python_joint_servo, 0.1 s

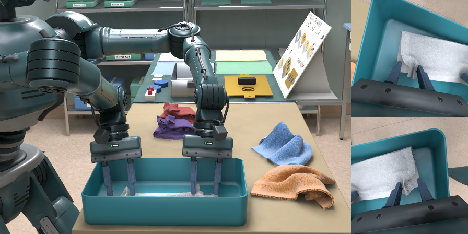R joints 105 10 -117 119 -97 79 -7, 342 -55 34, 20 -24 -95, -90 -44 -8, 40. L joints 93 22 -107 84 102 -58 -9, 514 25 34, 4 -31 -95, -91 -40 8, 40. Torso joints 369. Base. Camera 912 -1008 576, -39 86 -32, 91 40 -3
right.servo_j([1.825, 0.177, -2.044, 2.082, -1.685, 1.373, -0.127])
right.gripper.move(0.040)
left.servo_j([1.615, 0.392, -1.868, 1.459, 1.779, -1.008, -0.155])
left.gripper.move(0.040)
torso.move(0.369)
base.move(0.000, 0.000, 0.000)

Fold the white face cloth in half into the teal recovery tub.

right.servo_j([1.825, 0.182, -2.040, 2.076, -1.677, 1.371, -0.141])
right.gripper.move(0.035)
left.servo_j([1.623, 0.393, -1.874, 1.476, 1.763, -1.001, -0.135])
left.gripper.move(0.035)
